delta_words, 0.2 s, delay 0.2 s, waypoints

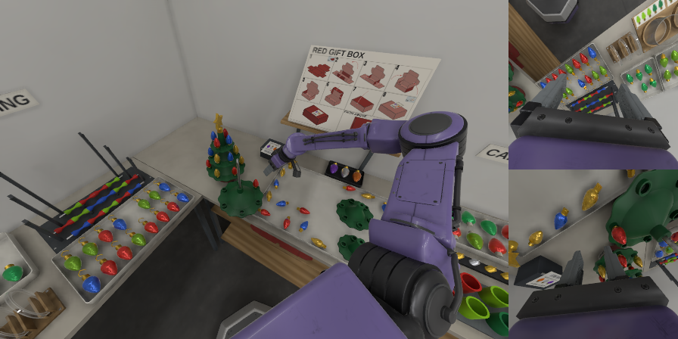R 73 561 536, -41 89 21, -72 -17 -68, 40. L -553 284 107, 0 100 0, -96 0 -27, 94. Base. Head -28 46. Camera 708, 0 72 69, 100 0 0

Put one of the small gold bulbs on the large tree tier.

R right 40 down 10 away 50 tipnear 8 cw 33 tipright 9 L left 1 down 1 near 1 E500499
